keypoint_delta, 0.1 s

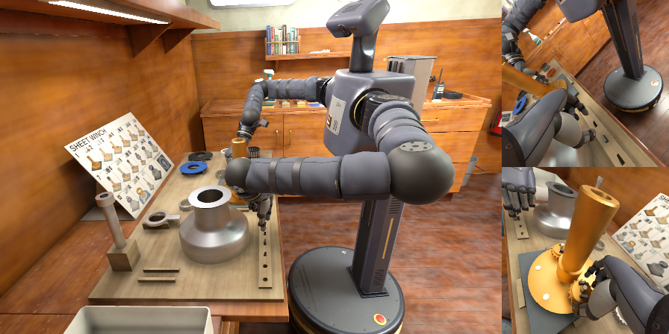R -55 441 872, 16 97 -20, -79 0 -62, 36, tips 15 12 124, 15 82 125, 6 43 75, -10 40 66, -22 39 59. L 20 443 580, 3 100 -1, -31 0 -95, 18, tips 15 -24 125, 15 -69 125, 6 -44 74, -10 -40 65, -22 -39 60. Base. Camera 510, -2 43 90, 100 4 0

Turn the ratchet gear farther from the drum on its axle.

R500500500504500503497500498i500500500m500500500r500500500l501501500 L491514464519501504504497516t500500500i500501500m500500500r500500500l500500500
